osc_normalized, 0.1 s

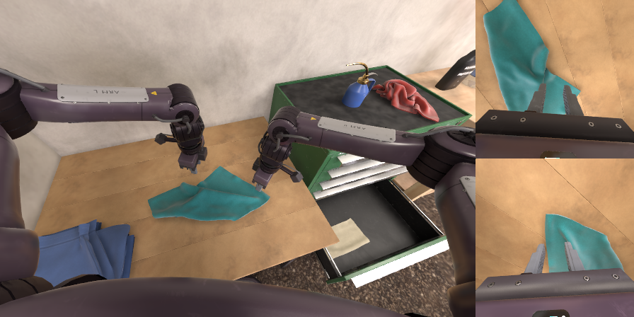R 475 -44 878, 4 9 -99, -91 42 0, 35. L 500 196 918, 11 9 -99, 99 -9 10, 30. Base. Head 6 52. Camera 131 8 1452, 62 6 -79, 10 -100 0

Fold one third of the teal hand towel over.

[0.005, 0.016, -0.002, 0.000, 0.002, 0.007, 0.37, 0.002, -0.002, -0.001, 0.000, 0.000, 0.000, 0.45, -0.002, 0.003, -0.010, 0.000, 0.000]
